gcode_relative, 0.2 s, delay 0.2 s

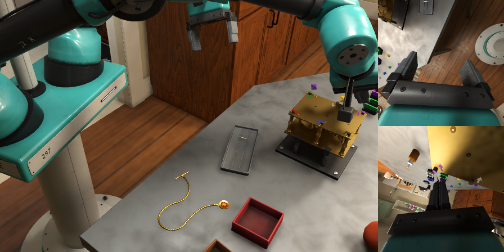R 832 104 129, 36 47 -81, -92 1 -40, 1. L 469 172 142, 37 -40 -84, -92 -4 -38, 94. Camera 738 -626 564, -30 71 -64, 92 39 1

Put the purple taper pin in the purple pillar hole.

T1 G91 G1 X0.1 Y-2.9 Z-2.9 A0.0 B0.0 C0.0 S0.0
